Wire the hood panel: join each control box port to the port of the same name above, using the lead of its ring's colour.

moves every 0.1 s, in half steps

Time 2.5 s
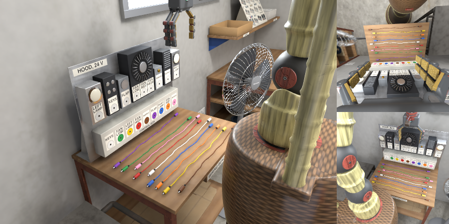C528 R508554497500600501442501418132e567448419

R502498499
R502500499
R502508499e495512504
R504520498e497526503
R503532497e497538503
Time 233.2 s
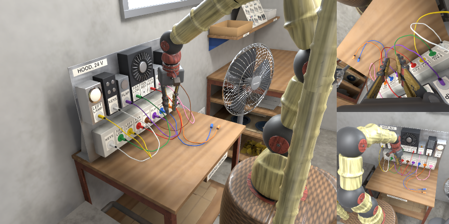C528 R496618485495598517403499474020e568498413

R590530560499530498500
R590530560499532498500
R591532558499532498500
R591532558499530498500
R590530559499530498500
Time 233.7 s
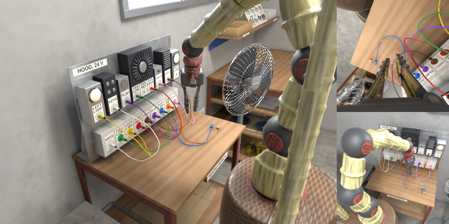C528 R519626501499599515400499502020e569499418

R590530559499532498500
R590532559499532498500
R590532559499530498500
R590532559499530498500
R586530556499530498500
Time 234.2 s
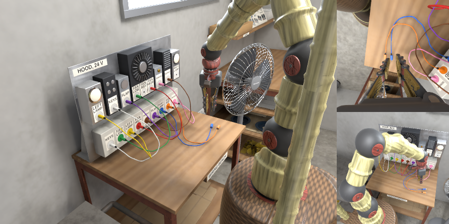C528 R542635516503599512404499529020e569502429

R579528550499528498500
R561528539500522500500
R541530528500516500500
R521528513501510497500
R506522504501506497500
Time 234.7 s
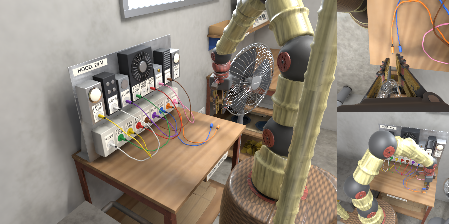C528 R554644524505599510410500544020e570506440

R499512498
hold
hold
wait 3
R498498496
Re498494505
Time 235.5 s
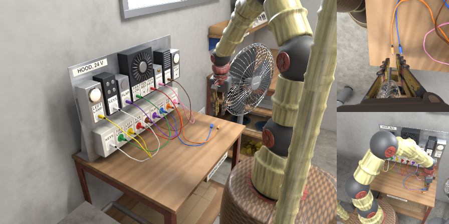C528 R554645524505599510410500544020e570507441

R500496496
hold
hold
R497510493
R494524487
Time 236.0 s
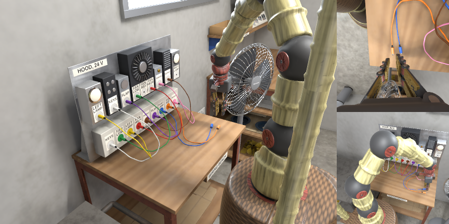C528 R554646524505599510410500544020e569506442

R494542481501498502500
R492548477
R494548476
R495536485502498499500
R498528490
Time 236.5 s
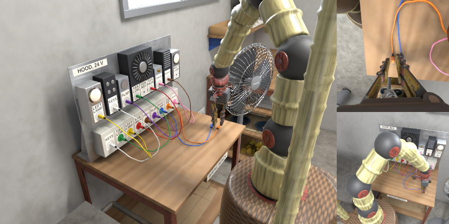C528 R552658520505599511410500543020e567510446

R499520494
R500518496
R500516496
R500512496
R499508498
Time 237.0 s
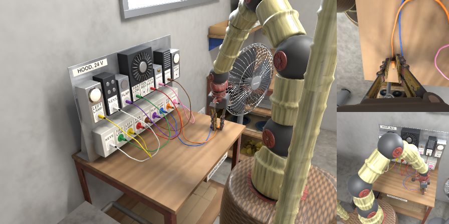C528 R552663519505599511410500543020e566512449

hold
R501502497
hold
R501502497500500500481
hold
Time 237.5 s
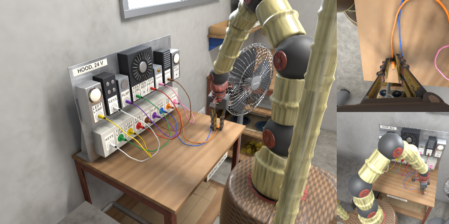C528 R551663519504599511410499543019e566512449

hold
hold
hold
hold
hold
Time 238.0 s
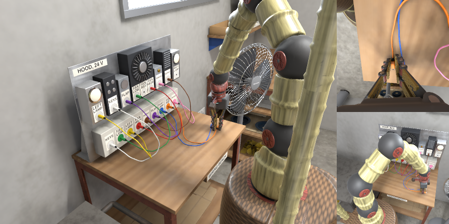C528 R551664519504599511410499543012e566513450

hold
hold
hold
R505482496
R505460496
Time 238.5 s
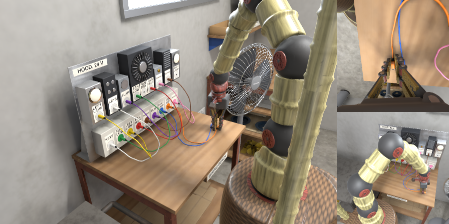C528 R551663519504599511410499543011e567512449

R506428499502490499500
R508408499502480499500
R509396500502470499500
R504400498499466498500
R489412494499462498500
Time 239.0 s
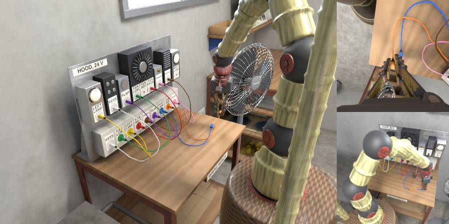C528 R553641519503599513403499525011e571503434

R468424488502462499500
R446434478502460499500
R432442471503460501500
R422450467501460502500
R417454465501462502500
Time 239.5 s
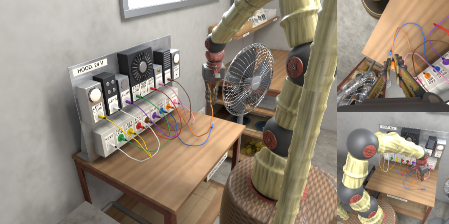C528 R539625513499599515401500490011e572499422

R415454466501462502500
R415454466501462502500
R415454466502460504500
R415456466502460504500
R413456467502462504500
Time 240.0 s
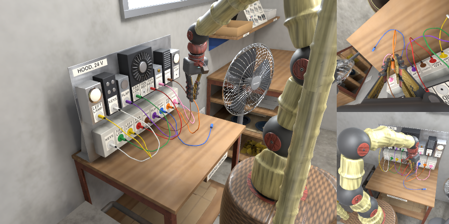C528 R517614505493598516410501456011e572497415

R412456469501462502500
R413462473501460502500
R413466477499462503500
R418476488500464504500
R424488501500466504500
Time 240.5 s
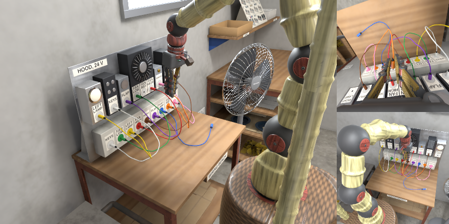C528 R494605498487598514430501429011e568497417

R432508519502472504500
R436522533501480502500
R446524537501488502500
R457516532
R472506521
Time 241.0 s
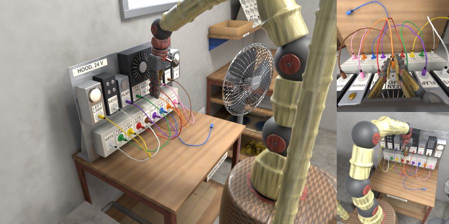C528 R478609506485598511442500418011e556501428

R483500512
R492496506
R495498504
R497498503
R499498503
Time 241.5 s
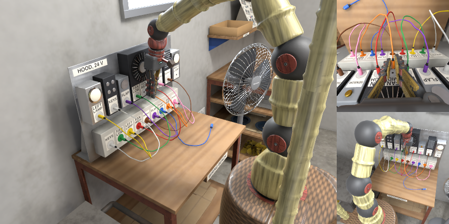C528 R475610508484598512442500419011e554502430

hold
hold
R502496499
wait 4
R504498500
hold
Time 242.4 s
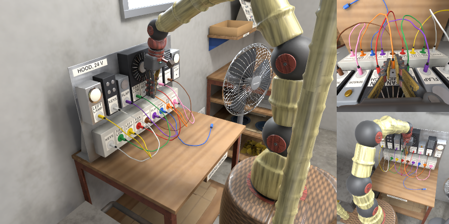C528 R475610508484598512442500419011e554502430

hold
R502496499
hold
R501496502
R496496506
R492496508
R490498507
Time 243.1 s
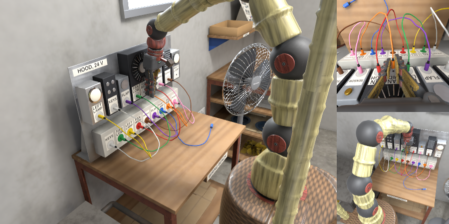C528 R474610509484598512442500419011e553502431

R492498506
R494496505
R494494507
R492492508501500502500
R489490509502500504500
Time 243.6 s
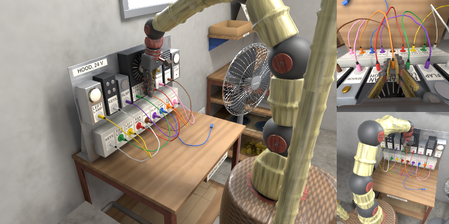C528 R472609510484598511442500418011e551503433

R487490510502500505500
R484488514505500506500
R481486515506500508500
R482488514
hold
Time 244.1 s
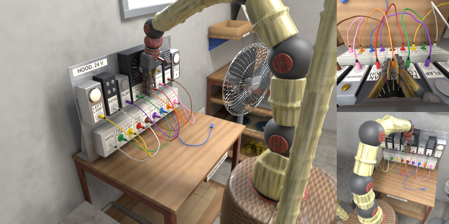C528 R471609511483598511442500418011e550504434

R485490511505502506500
R485490511
hold
R491492509
R500494500
R505496498504500505510
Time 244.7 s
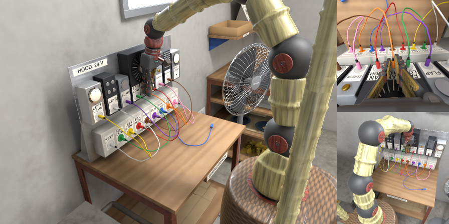C528 R470609511482598512442500419011e550504433

R505494498503500503508
hold
hold
hold
hold
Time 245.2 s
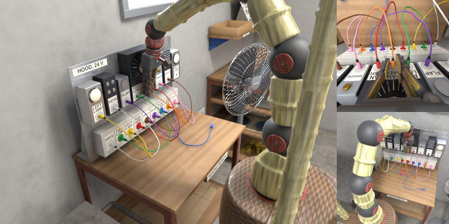C528 R471609511481597514442500419019e552503432

R505492496
R508484494
R518470487
R531456477
R542452472500504500500
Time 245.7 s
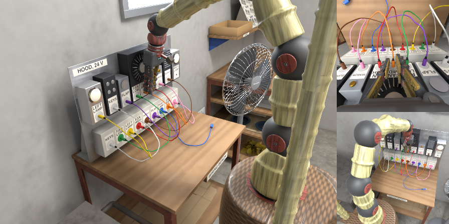C528 R474604509481597514442500419019e556501428

R545460473497510499500
R551480486497518499500
R558504503497524497500
R568524516498530496500
R575534521498536496500
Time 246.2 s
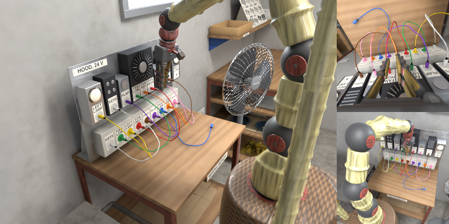C528 R488601507484598516429500430019e564498422

R580538523497538497500
R581540525497538497500
R579546524497538497500
R575548526497538497500
R577548525497538497500
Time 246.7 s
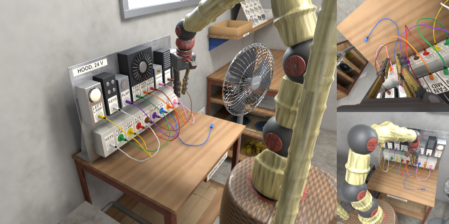C528 R508613514491598516409499458019e566499424

R577548525498538496500
R576546523498538496500
R576548523497538499500
R577548525497538499500
R577548525497538499500
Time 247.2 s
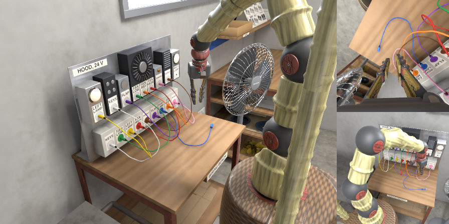C528 R528626521498599515400499491019e567501431

R574548524497538499500
R572550523497536499500
R561546519497534499500
R545544513497528499500
R526538508499520498500
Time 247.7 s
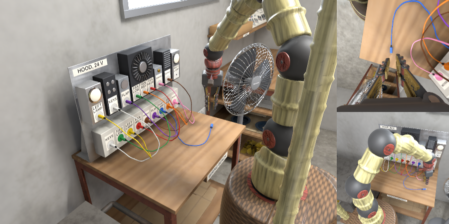C528 R544640527502599511402499522019e568506441

R512530501
R504518498502504499500
hold
hold
hold
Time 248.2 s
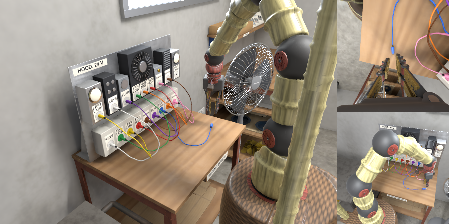C528 R546645528503599511404500527019e567507444

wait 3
R498496496
hold
hold
R500498496
hold
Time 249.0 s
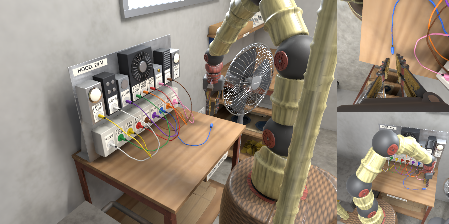C528 R546645527503599511404500527019e567507444

hold
R499508494
R497522488
R496542480
R495550478
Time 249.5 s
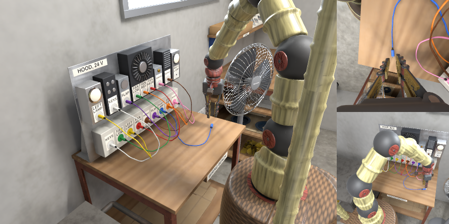C528 R545650526503599511404500527019e566509446

R496548480
R497536484
R499526487
R500522491
R500518496
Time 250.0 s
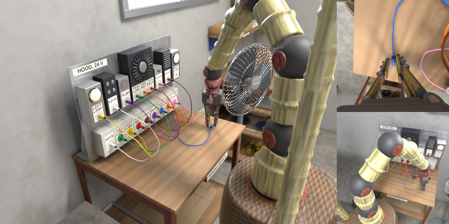C528 R544660522503599511404500527019e564512450

R498516496
R498512496
R500508496
R501504497
hold
